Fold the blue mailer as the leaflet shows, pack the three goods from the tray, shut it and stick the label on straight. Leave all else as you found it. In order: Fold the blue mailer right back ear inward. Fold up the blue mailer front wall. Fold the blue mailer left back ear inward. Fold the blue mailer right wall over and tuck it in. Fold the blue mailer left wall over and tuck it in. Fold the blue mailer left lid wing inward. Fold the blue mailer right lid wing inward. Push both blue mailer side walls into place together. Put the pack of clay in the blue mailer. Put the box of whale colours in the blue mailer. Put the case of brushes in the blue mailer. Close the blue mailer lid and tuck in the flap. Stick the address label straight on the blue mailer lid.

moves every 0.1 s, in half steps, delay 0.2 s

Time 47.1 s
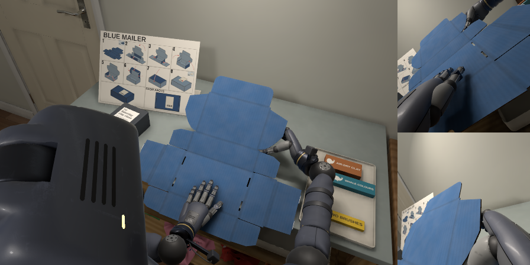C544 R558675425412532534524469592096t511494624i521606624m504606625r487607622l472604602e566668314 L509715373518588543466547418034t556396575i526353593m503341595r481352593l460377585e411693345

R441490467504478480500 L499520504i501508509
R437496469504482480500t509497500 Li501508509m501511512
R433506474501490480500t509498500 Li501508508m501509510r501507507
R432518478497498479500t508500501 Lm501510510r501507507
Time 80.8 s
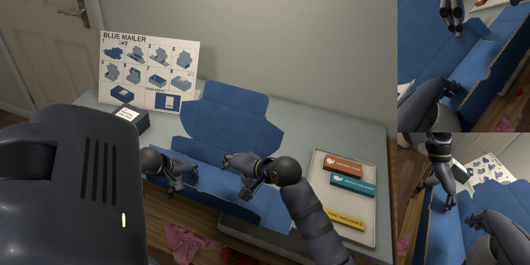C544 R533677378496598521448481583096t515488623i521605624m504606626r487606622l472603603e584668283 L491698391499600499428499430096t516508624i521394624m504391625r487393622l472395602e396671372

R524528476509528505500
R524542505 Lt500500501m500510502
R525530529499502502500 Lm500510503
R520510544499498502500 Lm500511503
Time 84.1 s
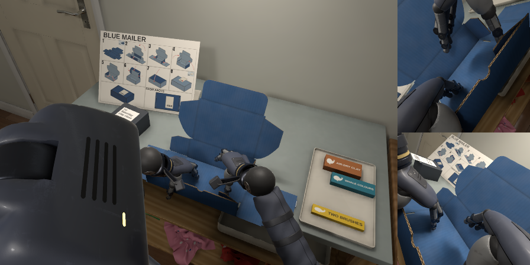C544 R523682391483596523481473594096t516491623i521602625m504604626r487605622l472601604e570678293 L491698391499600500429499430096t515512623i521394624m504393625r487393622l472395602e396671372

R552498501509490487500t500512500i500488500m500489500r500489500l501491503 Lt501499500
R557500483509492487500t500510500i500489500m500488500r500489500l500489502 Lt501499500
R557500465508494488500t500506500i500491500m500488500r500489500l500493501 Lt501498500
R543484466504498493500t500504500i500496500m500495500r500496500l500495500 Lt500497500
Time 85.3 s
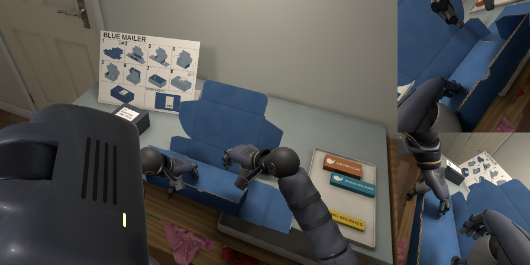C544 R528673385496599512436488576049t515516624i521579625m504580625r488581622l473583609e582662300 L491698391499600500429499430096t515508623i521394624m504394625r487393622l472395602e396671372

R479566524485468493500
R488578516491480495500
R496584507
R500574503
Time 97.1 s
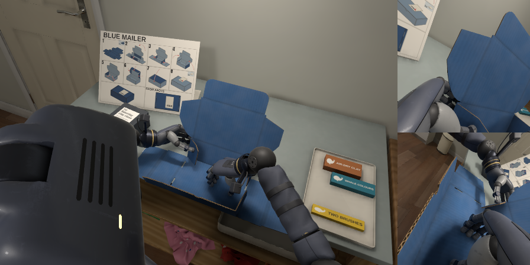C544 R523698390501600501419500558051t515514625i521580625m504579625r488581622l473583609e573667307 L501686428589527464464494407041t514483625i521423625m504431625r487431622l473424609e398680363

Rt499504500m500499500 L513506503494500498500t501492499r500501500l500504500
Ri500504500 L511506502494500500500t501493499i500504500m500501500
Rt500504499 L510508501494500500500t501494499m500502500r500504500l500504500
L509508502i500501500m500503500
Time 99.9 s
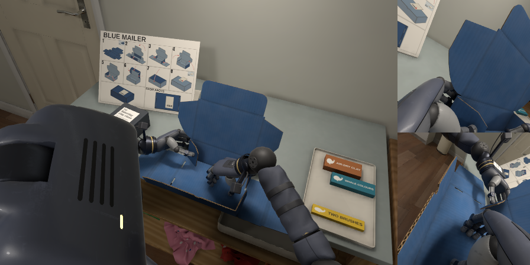C544 R523698390501600501419500558052t515514624i521581625m504580625r488581622l473583609e573667307 L499689424591528471468504405056t515490624i521418625m504421625r487421622l472420610e396685354

L488524487550498512500t500493500i500501500
L494522489540498518500t500490500i500504500m500502500r500505500l500505500
L498522490528498519500t501484498i500508499m500504499
L501522496514498512500t501484498i500509499m500505499
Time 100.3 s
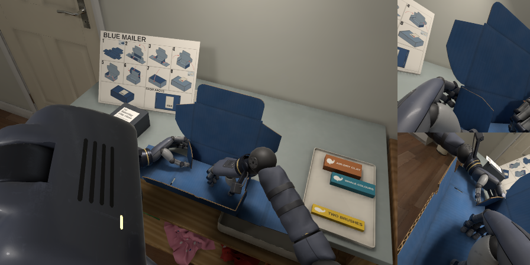C544 R523698390500600501419499558052t515513624i521580626m504580625r488581622l473583609e573667307 L496694421591539487471539412054t515488624i521418625m504420625r487420622l472417609e396690344

L503524500503500505500t499494500i500504500m500502500
L503518503t498498500i500506500m500504500r500506499l500506500
L503514503t496504501m500504500l500507500
Lt496505501i500506500r500506500
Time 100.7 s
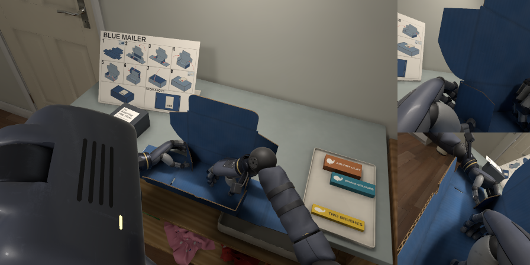C544 R523698390500600501419499558052t515513624i521580626m504580625r488581622l473583609e573667307 L495697420588547492469545416035t519473623i521422625m504424625r487424622l473422609e395690343

Ri501503500m501501500 Lt496505501i500504500
R504528498t500497501i501507500m501505500r500504500l500504500 Lt496506501i500503500m500500501
R504490495t499487501i501518500m501516500r500513500l500509499 L503520500t496507501
R502446491t499477499i501526498m500524499r500517500l500513497 L503524500i500502500
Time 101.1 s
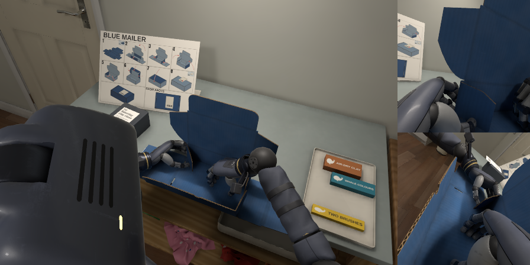C544 R523698390500600501419500558052t515514624i521581625m504581625r488581622l473584609e573667307 L495697420588547492469545416034t519474623i521423625m505428625r487431622l474426609e395690343

R504406493503508500500t500482499i500518498m500517499r500514499 L504526498
R512398486504516501500t501492499i499503499m499505499l500507497 Lt494507501
R534424476509534502500t501500500i499495501m500497500
R552452468513550503500
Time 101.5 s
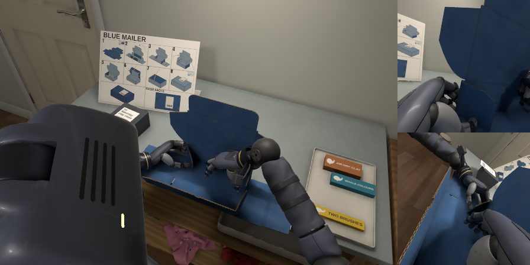C544 R524682387501600502422499563095t514493624i521604624m504602625r487598621l472596606e577662308 L495697420588546493469546417034t521474623i521424626m505428626r488431622l475426609e396690343

R558472463517558504500m500498501
R558480463517560504500
R557484465517560504500 L504524498
R557490465517560504500
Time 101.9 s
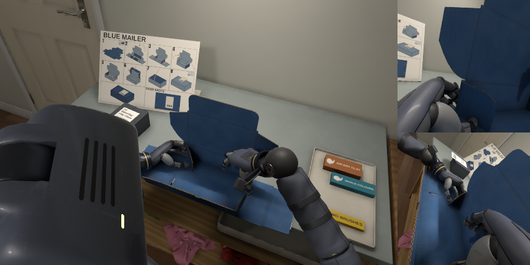C544 R535673379501599514453488588089t515495624i521599625m504599625r487599621l472599605e585662291 L495697420588546493469546417034t521475623i521424626m505428626r488431622l475426609e396690343

R559504459521558503500
R562516453524558503500
R564530447530556502500
R564540444531554501500
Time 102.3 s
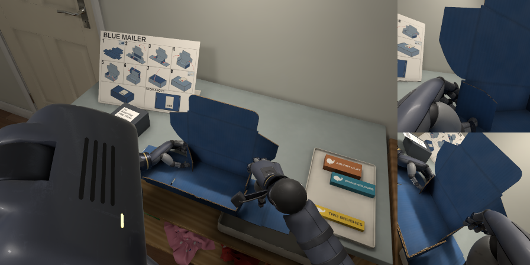C544 R548673370507596528495472596088t515495624i521599625m504599625r487599621l472599605e587665272 L495697420588546493469546417034t522475623i521424626m505428626r488431622l475426609e396690343

R563544443533554499500
R560544446533552499500
R546550456535544493500e398562398
R532554467539536486500e363572408
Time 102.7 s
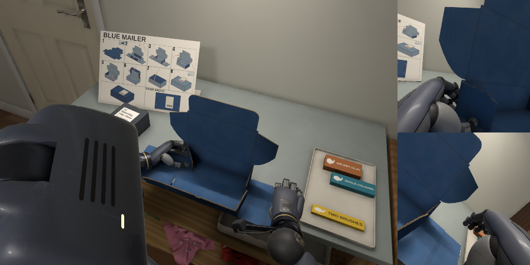C544 R562680358521586546531449581088t515495624i521599625m504599625r487599621l472599605e579671246 L495697420588546493469546417034t522475623i521424626m505428626r488431622l475426609e396690343

R518556476537526482500e359560425
R505550485533516481500e370544448
R499548492530510478500e383536467
R500542497528508480500e411526486
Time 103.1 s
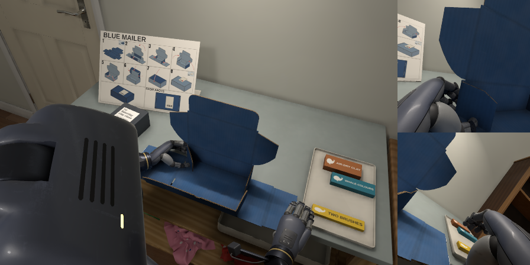C544 R567689353540568562538426556088t515495624i521599625m504599625r487599621l472599605e551683230 L495697420588546493469546417034t522475623i521424626m505428626r488431622l475426609e396690343

R499530507528506480500e449520506
R504512522524504481500e481518525
R514500542516502488500e499522541
R519496545e506520542
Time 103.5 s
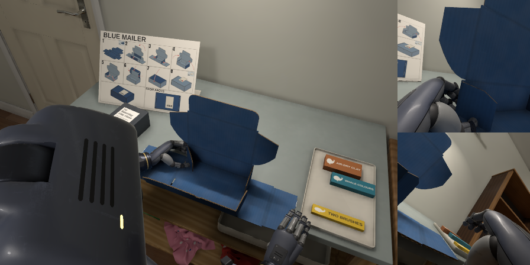C544 R567694354552547571528412538088t515495624i521599625m504599625r487599621l472599605e539688230 L495697420588546493469546417034t522475623i521424626m505428626r488431622l475426609e396691343

R512498529501500498500
hold
hold
R504476501502492504500
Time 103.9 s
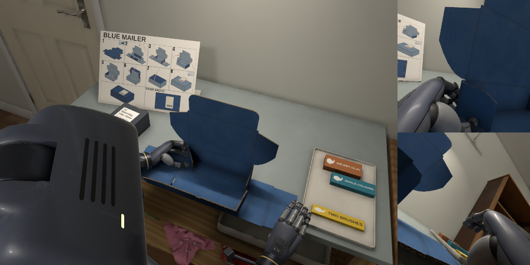C544 R570693359553543573526410535089t515495624i521599625m504599625r487599621l472599605e540690236 L495697420588546493469546417034t522475623i521424626m505428626r488431622l475426609e396691343

R507450504502484507500
R506438511497480513500
R503438518493478518500e561478500
R496434526490478523500e607458514
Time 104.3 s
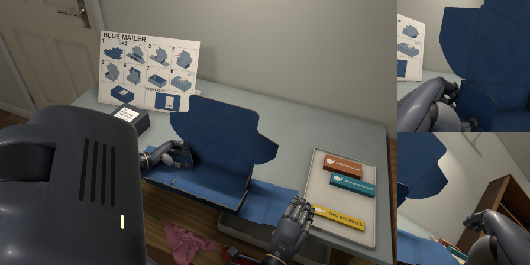C544 R570685360544546577527411538089t515494624i521599625m504599625r487599621l472599605e544688234 L495697420588546493469546417034t522475623i521424626m505428626r488431622l475426609e396691343

R488438529486478528500e633442530
R480444533481478531500t500502501e628436545
R463450537476480534500e608442565
R445458542473480537500t500503501e584456583
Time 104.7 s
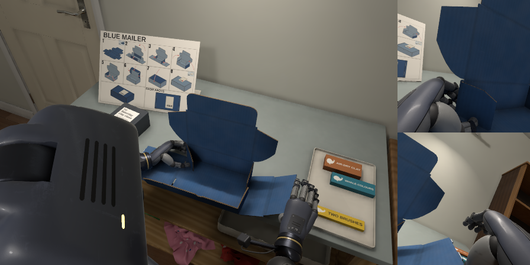C544 R567672365521560577536422551090t515493624i521599625m504599625r487599621l472599605e569677239 L495697420588546493470546417034t522474623i521424626m505428626r488431622l475426609e396691343

R434478543472486532500e546486593
R429498539473490525500e511514597
R431516533477490514500t502502500e492524580
R440530527483488507500e487520552
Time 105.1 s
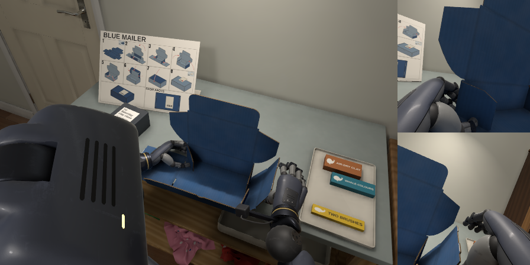C544 R553666373499576565545442568088t511496624i521599625m504599625r487599621l472599605e580673259 L495697420588546493470546417034t522474623i521424626m505428626r488431622l475426609e396691342

R451546502495476503500t510502501
R455558472504462501500t512502502
R460550455512458495500t511502501 Lt494508501
R460534455518462492500t506501501r502498501
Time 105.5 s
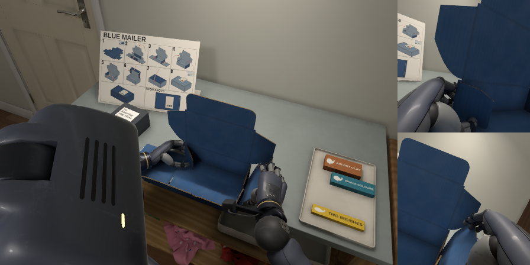C544 R542674372487579559532447578088t514496624i521599625m504599625r485601621l472599605e581672257 L495697420588546492469546417034t521474623i521423625m505428626r488430622l476427609e396690343

R456520478512488492500t499499500r503497501
R455512503501518493500t496498500
R463504531491526492500
R472502550482518493500t497500499r505498501
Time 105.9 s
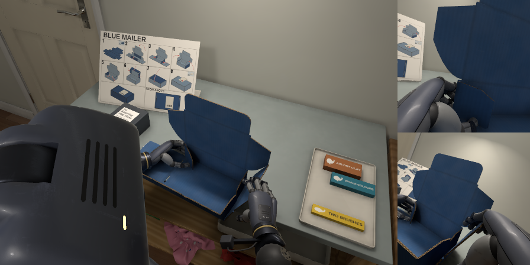C544 R534679366487576564523440576088t518496625i521599625m504599625r483600621l472598605e575676249 L495697420588546492469545417035t522475623i521424625m505428626r488430622l475426609e396690343

R481506555478500489500r506498501
R485510551473484485500
R483516544465480480500t500499500r508498501
R479518540457482476500r510498500
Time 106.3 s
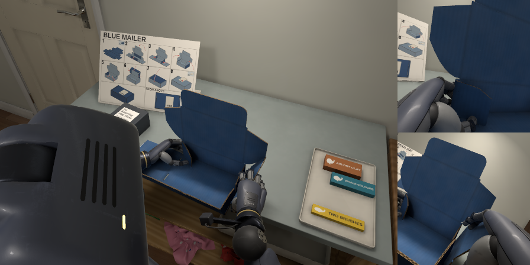C544 R533679374496583555526447581088t515496624i521599625m504600625r481599622l471598606e571682266 L493697422589545494471545415034t521472622i518418625m504428626r488431622l476428609e395690343

R485516532457488476500r508498500
R496518520460494482500t505503501r507499499e503478588
R497520513466496487500t506504501 L515522489
R495522509471496491500r507500499
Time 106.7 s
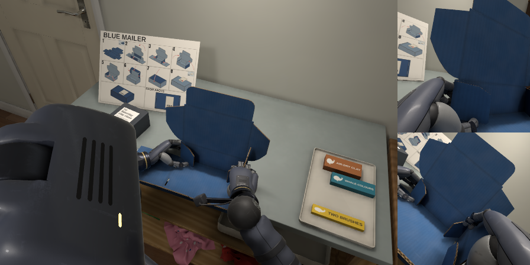C544 R530680378507595532513468594091t512493624i521599625m505599625r487597622l472598605e573678286 L494697421589545494471545416036t522476623i520422625m504428626r488428622l475425609e396691342

R494522492478488494500t504503501r507500500
R493522478484478500500t504502501m499499500
R493522478m498498500
R493522486490490505500t500499500
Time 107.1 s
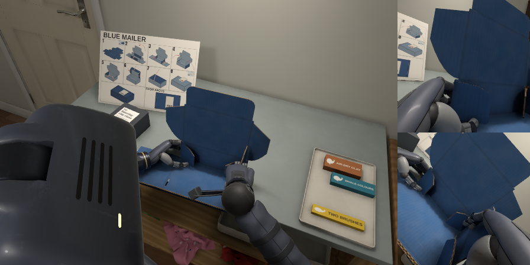C544 R530681376513597522505478597088t517497625i521599625m505600625r486601621l472598605e574675290 L494697421589545493471545416037t523477623i520423625m504428626r488429622l475426609e396691342

Rt498498499m498497500
R490524499t497498499r510495501 L509524492
hold
Rm499497501r511494501
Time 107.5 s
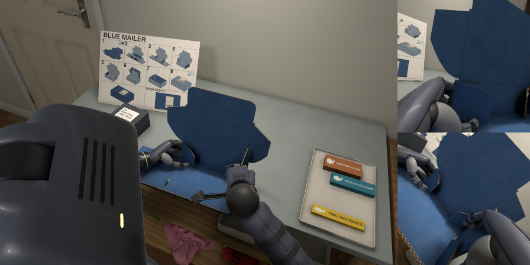C544 R530681375512597520503479598088t516496624i521599625m504599625r485602621l472598605e575675290 L494697421589546493470545416037t523477623i520423625m504428626r488429622l475426609e396690343

R493522499
R494518498r511493501
R495510496m499497501
R497500497r512493500
R498488499r511493500
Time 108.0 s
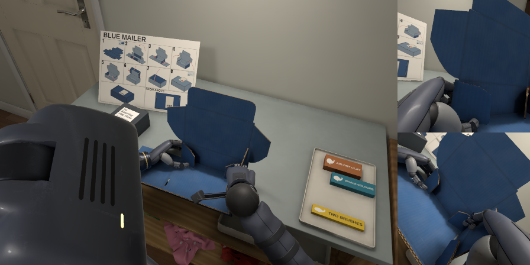C544 R530680374512597520503480598089t515495624i521599625m504599625r486601622l472598605e575675290 L494697421589546493470545416037t523477623i520423625m504428626r488429622l475426609e396690343

R502474501r511494500
R503466503
R503476503m497499500r509500499
Rr508502498
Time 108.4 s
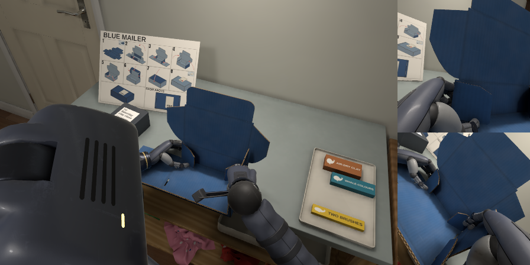C544 R531677373511598518502482598088t515495624i521599625m506597626r489594623l472598605e576673292 L494697421588546493470545416037t526477623i520424625m504428626r488428622l475425609e395690343

R499494504503496503500m496500499r508503498
R499494504r508505498 L511524494
Rm495500499r508506498
Rr508507498
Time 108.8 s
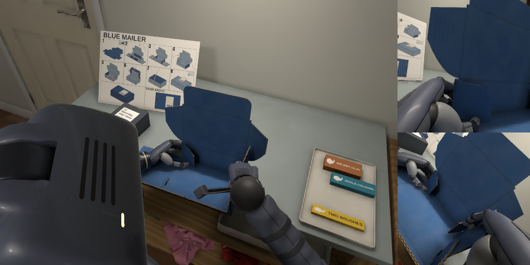C544 R531675373511598517501483598088t515495624i521599625m506598626r489593622l472598605e577672292 L494697421589546492469545416036t527476623i521424625m504428626r487429622l475426609e395690343

R499498504r508507498
R499506504m495499500r508508497
R498516506 L509524492
R498524506r508509497
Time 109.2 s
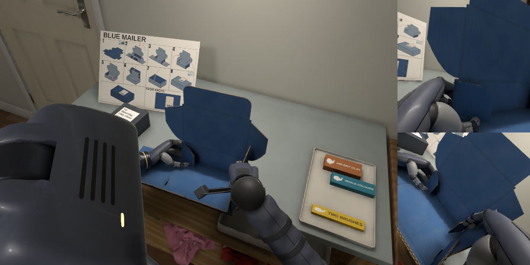C544 R531676373510598517502483598089t515495624i521599625m505599625r489595622l472598605e577672292 L495697421588546493469545416036t526476623i521424625m504428626r487430622l475426609e395690343

R498526506r508509497 L508524494
R498518506r508510497
Rr508510497
Rm496498501r508511497
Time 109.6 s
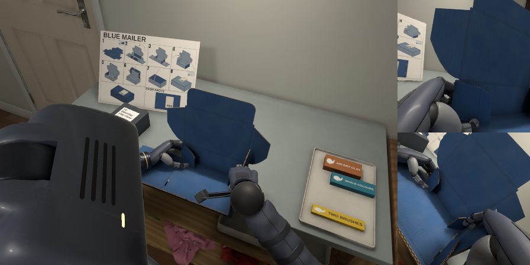C544 R531680373511598518502482598089t515495624i521599625m504599625r488596622l472598605e576674289 L495697421588546493469546416037t523477623i520424625m504428626r488429622l475425609e396690343

hold
Rr508511496
Rm496497501r508511496
Rr501499499l500495502
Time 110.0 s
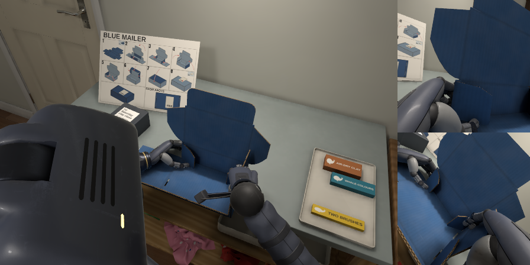C544 R531680373511598518502482598089t515495624i521599625m504600625r488597622l472598605e576674289 L495697421588546493469546416037t523477623i520424625m504428626r488429622l475425609e396690343

Rr500481500l498490504
Rr500482500l496483505
Rm499499500r501488500l497484504
Rr500499500l500488502
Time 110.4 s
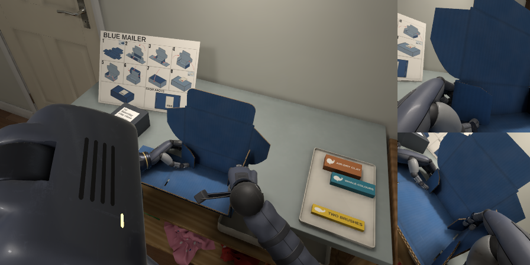C544 R531679373510598518501481598088t515495624i521599625m501598626r485583622l470589609e576674289 L495697421588546493469546416036t524477623i521425625m504428626r488429622l475425609e396690343

Rm501497500r500501500l502491500
R502506501m501496500r499500500l502494500
Rm501495500r500499500l502494499 L510522495
Rm500495500r500499500l501495499
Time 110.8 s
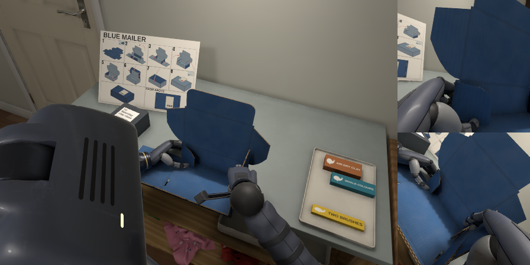C544 R531680373510598519500481598087t515495624i521599625m502596626r484581622l471574611e576674289 L495697421588546493470546416036t524477623i521425625m504428626r488429622l475425609e396690343

Rr500498500l501495499
Rm500497500l501497499
Rm500497500r499499500
Rm500497500
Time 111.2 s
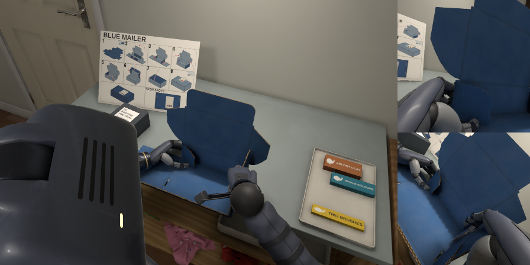C544 R531680373510598519500481598085t515495624i521599625m502592625r483580622l472568610e576674289 L495697421588546493470546416036t523477623i521425625m504428626r488429622l475425609e396690343

Rm500497500r499500500
hold
Rm501498500r499500500
R502502504 L508522494
R502492504m498508500r503483496
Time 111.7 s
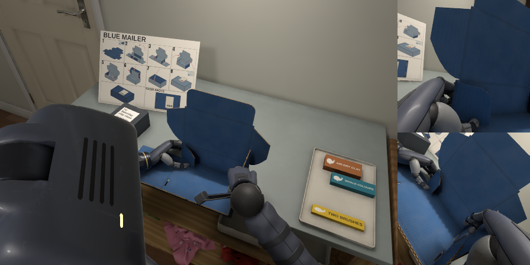C544 R531680373510598519500481598083t515495624i521599625m502588625r482580622l472568609e576674288 L495697421588546493470546416036t523477623i521425625m504428626r488429622l475425609e396690343

R502480504
R502470504r503486497
R502464504m499503500r501493498
R502476504
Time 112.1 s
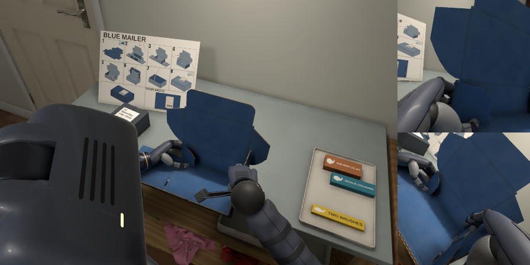C544 R531676373510598519501481598087t515495624i521599625m500595625r485564618l472568609e576673291 L495697421588546493469546416036t523477623i521425625m504428626r488429622l475425609e396690343

R502492504
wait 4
R502502504
hold
R503502503
R503502503
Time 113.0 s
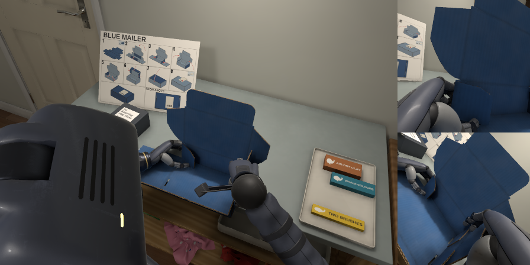C544 R531673374510598519500481598088t515495624i521599625m500597626r485560617l472567609e576672293 L495697421588546493469546416036t523477623i521425625m504428626r488429622l475425609e396690343

hold
R503500503
R507484504502498501500
R513466506505496504500
R518464516511494509500
R522474527518496513500
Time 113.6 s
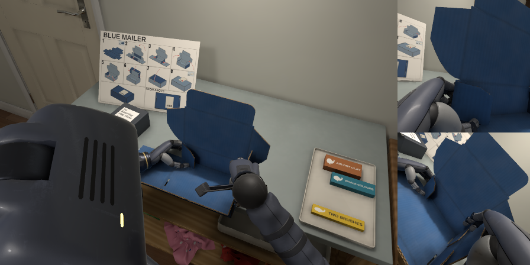C544 R532670374509598520500480598088t515495624i521599625m500597626r485560617l472567609e578670294 L495697421588546493469546416036t523477623i521425625m504428626r488429622l475425609e396690343

R519478524522502517500e510504467
R512476513526508522500
R513484506522526527500
R519496503513542530500
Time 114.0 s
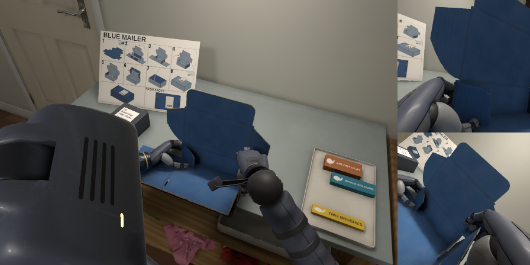C544 R535664378499594533502467594088t515495624i521599625m500597626r485560617l472567609e580671287 L495697421588546493470546416036t523477623i521425625m504428626r488429622l475425609e396690343

R516502503506534521500
hold
hold
hold
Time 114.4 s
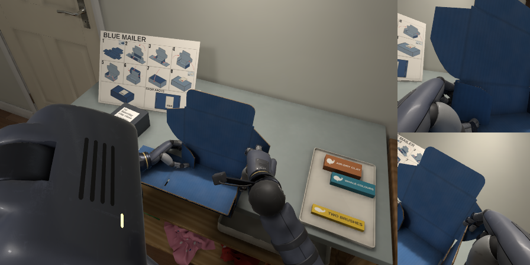C544 R537662379491590543528461588088t514494624i521599625m500597626r485560617l472567609e575677285 L495697421588546493469546416036t523477623i521425625m504428626r488429622l475425609e396690343

R511510496505522512500m504502499r501530505l498526498 L507524495499502502500
R519518490511540520500m504502500r502537504l500530497 L507524495503500500500
R514536491512530516500t501501501l499522498 L507524495504500498500
R504552495509510505500r502515499l502511496 L507524495504502498500
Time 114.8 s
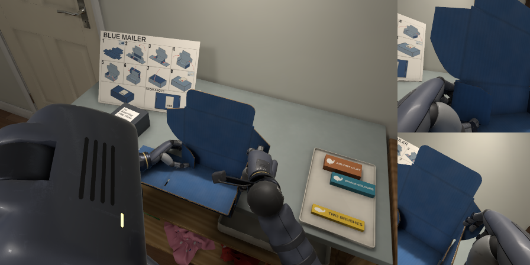C544 R539663378491588546539460583088t514495624i521599625m502598625r485575622l471581610e571681283 L495697421588546493469547417036t524477623i521425625m504428626r488429622l475425609e396691342

R500562497504498501500 L508524497504500498500
R498560499503496500500 L508524497506500500500
R500540500 L507524495503500500500l498500500
hold
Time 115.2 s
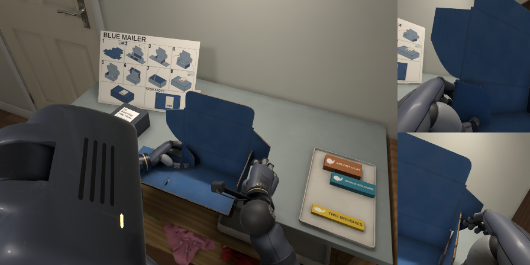C544 R539673376491585552547458578088t514496625i521599625m504599626r487598622l472598605e567685271 L495698421590544496471551419035t525476623i521424625m504428626r487431622l474427609e399692340

Rt502499499 Lt489506501l499500500
hold
R502502504 L507526495
hold
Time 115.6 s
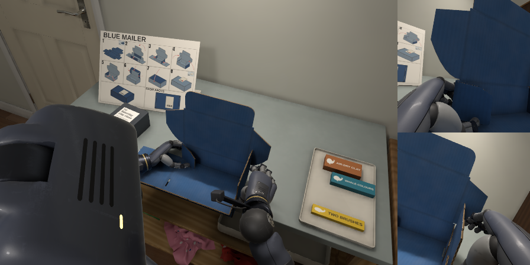C544 R539676376491585552546457578087t514496625i521599625m504599626r487599622l472599605e567685269 L495697421590544496471553420035t525476623i521424625m504428626r487431622l473427609e400693339

Rt502498500
R502502507t503498500
hold
Rt503498500
hold
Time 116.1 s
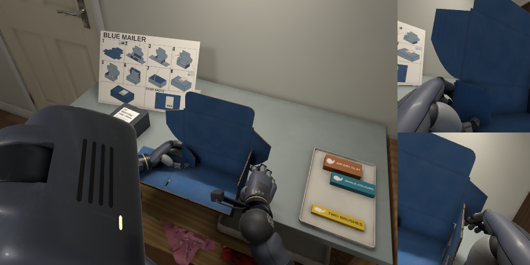C544 R539676376491585553546457577088t515496624i521599625m504599626r487599622l472599605e567685270 L495697421590544496471553420035t525476623i521425625m504428626r487431622l473427609e400693339

hold
L505526494496494510500
L505524494497488519500
L501520493499486520500
Rt501499500 L501518493501484517500
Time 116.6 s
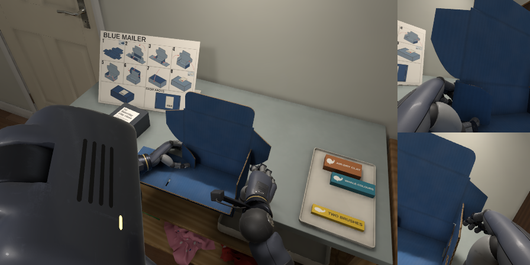C544 R539676376491585552546457577089t516494624i521599625m504599626r487599622l472599605e567685270 L495698420588548500472550418034t526475623i521424625m504428626r488430622l474426609e395691341

L501518496501488511500
R500502503
Rt501501500 L503518497500500506500
Rt500502500
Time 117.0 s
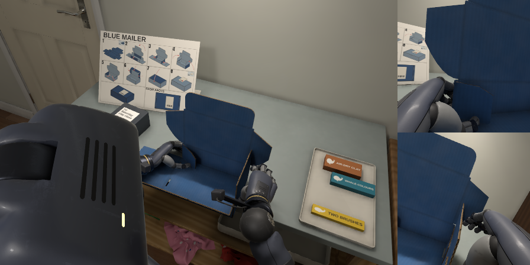C544 R539676376491585552546457578090t516493624i521599625m504599626r487599622l472599605e567685270 L495698420584554506476548416034t526475623i520424625m504428626r488429622l473427609e395692339

hold
R499502502500498500500
R500504494504490498500t501502500 L500522497
R497504485507480498500 L500524497
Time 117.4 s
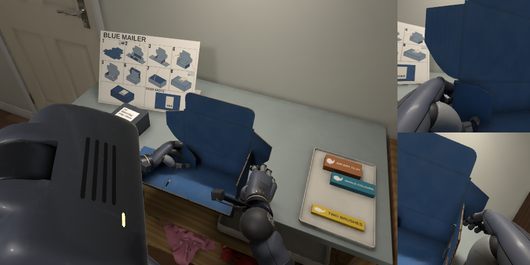C544 R539676376490585552546457578090t515494624i521599625m504599626r487599622l472599605e567685270 L495698420584554506475548416034t526475623i520424625m504428626r488429622l473427609e395692339

R492506472512474495500 L500526497
R485508463519472493500e531464416
R474516451528468490500t499499500e518462394
R462522443535466488500e495472387
